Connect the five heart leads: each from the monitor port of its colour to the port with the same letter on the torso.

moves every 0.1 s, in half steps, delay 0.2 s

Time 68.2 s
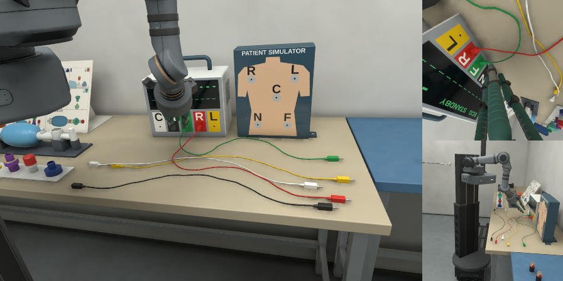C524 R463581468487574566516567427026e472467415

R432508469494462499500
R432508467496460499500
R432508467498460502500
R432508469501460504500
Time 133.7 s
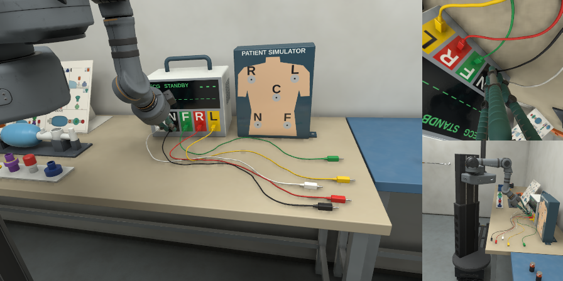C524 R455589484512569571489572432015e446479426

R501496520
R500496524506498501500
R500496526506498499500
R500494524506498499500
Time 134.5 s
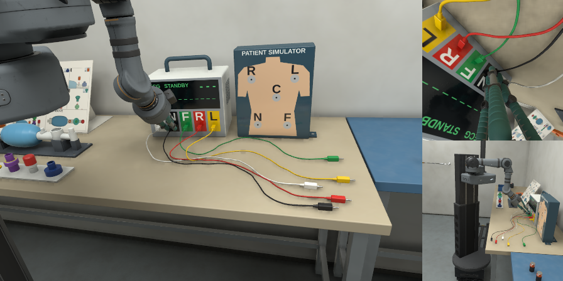C524 R455589485512569571489572431015e447479427

hold
hold
hold
hold
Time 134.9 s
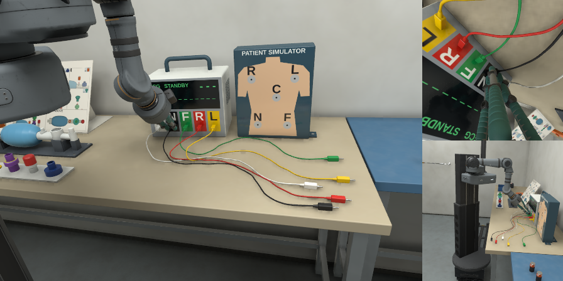C524 R455589486512569571489572431015e447479427

hold
R500502498
R499502496
hold
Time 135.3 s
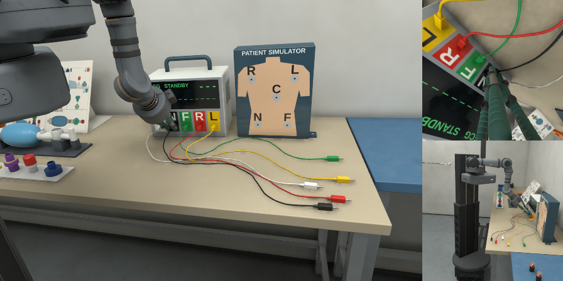C524 R455589486512569571489572432015e447479427

hold
hold
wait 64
R499502496498500500511
hold
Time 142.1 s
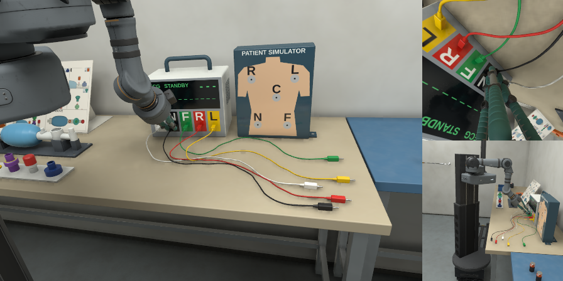C524 R455589486512569571489572432015e447479427

hold
R500500500
hold
hold
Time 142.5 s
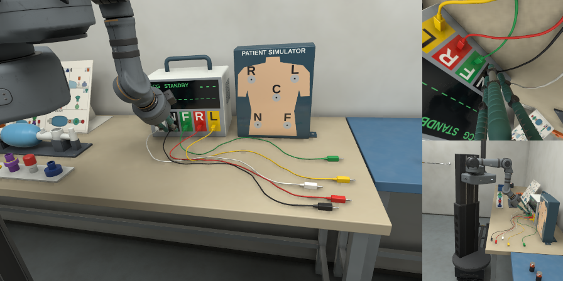C524 R455589485513570571489572431026e446479427

R501486492500502502500
R504464472500508502500
R518456448498518500500
R539464429498528500500
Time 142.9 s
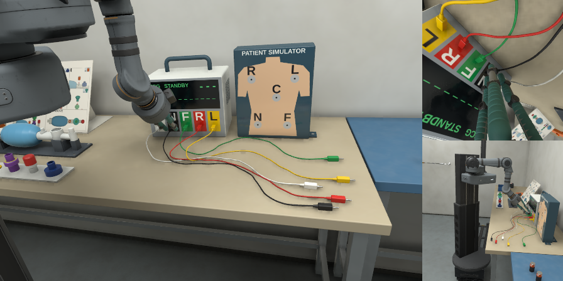C524 R455587484513570571488572432026e447478426

R559480420496534501500
R570496418494536501500
R573506418493538503500
R571508420491538503500
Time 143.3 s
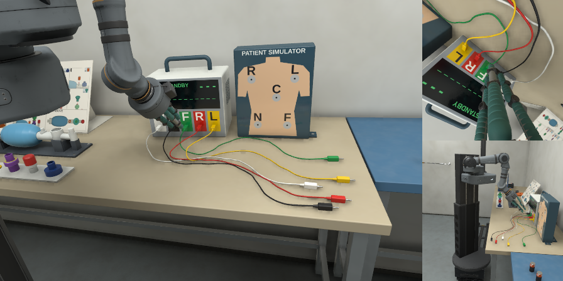C524 R464580469527571565473570434026e445469420

R571508420491538505500
R571508420493538505500
R571508420493538503500
R572506418495538503500
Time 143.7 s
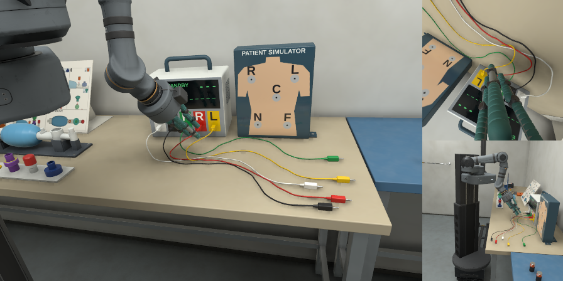C524 R480582452540576551453565440026e450467416

R572506418498538502500
R573506418498538500500
R571506420498538500500
R571506420500538498500
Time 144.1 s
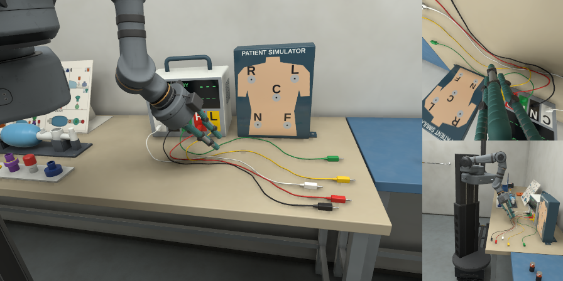C524 R495583434551578537437563454026e458467411

R571506420501536494500
R571506420501536492500
R571504420501538492500
R569504420502538490500
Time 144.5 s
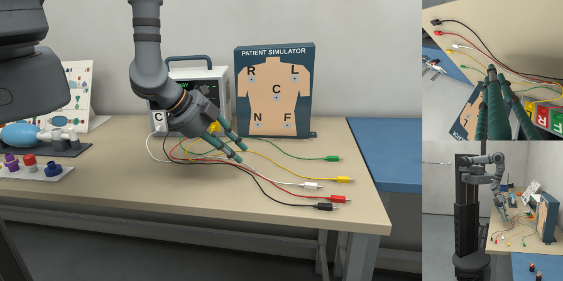C524 R511585417561576521428565473026e467468406

R569504422502536490500
R569506420501536492500
R569508422499536492500
R569512424499536494500
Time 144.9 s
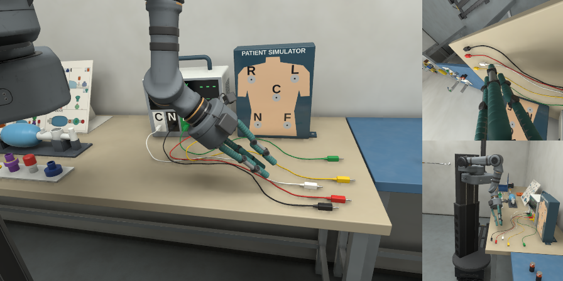C524 R528586398569572502428570497026e478473397

R560514441499530496500
R546518463500520498500
R529516482500512498500
R513510492
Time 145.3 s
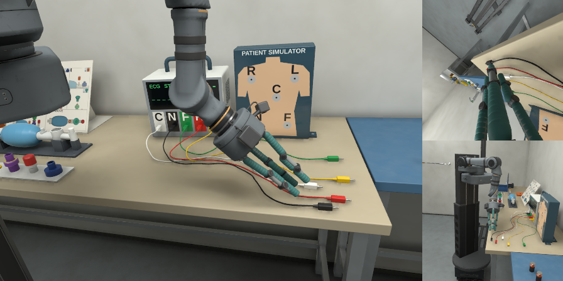C524 R540588385570570487431572511026e486477393

R504502499500502500500
hold
hold
hold
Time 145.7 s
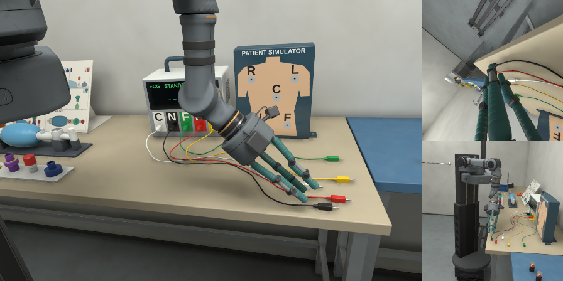C524 R543590383570570484432572514026e489480392

R525514498
R547528495
R541532494
R522526499502498498500
R508516501
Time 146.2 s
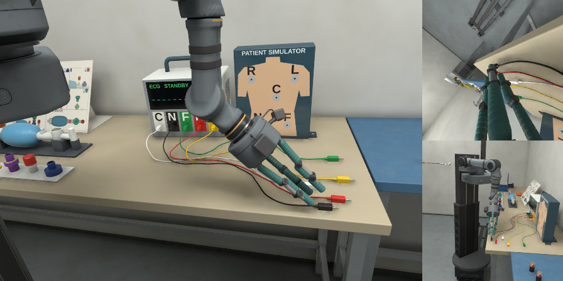C524 R549594383570570484432572514026e494484390

R502510498500500500474
R502508500
R502508500
hold
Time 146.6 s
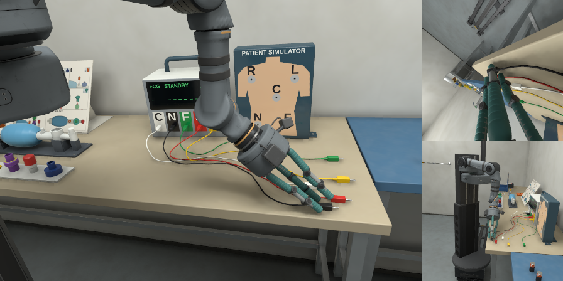C524 R551598383570570484432572514024e495488389

hold
hold
hold
hold
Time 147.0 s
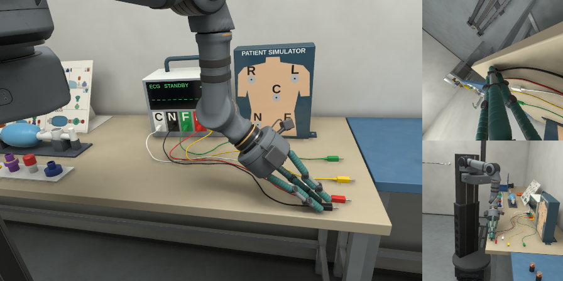C524 R551598383570570485432572514016e495488389

hold
hold
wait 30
R499474506500490500500
R496448514500480500500
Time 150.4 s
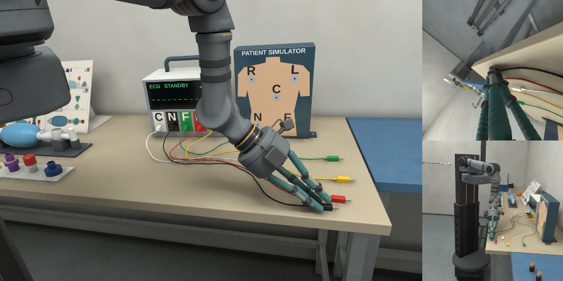C524 R551598383570570485432572514015e495488389

R489442529502472502500
R485454546501466504500
R480470562499464506500
R479482570499462508500
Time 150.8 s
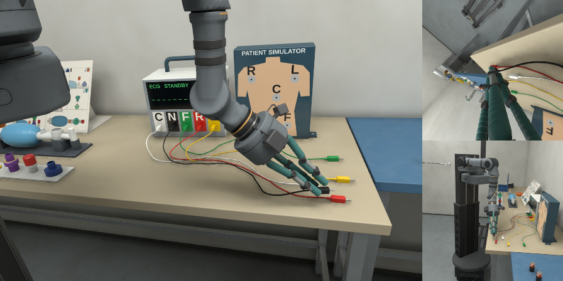C524 R550589387571570496430571504015e493479386

R476492573498462510500
R475496571498462510500
R475496571499462508500
R474498573499462508500
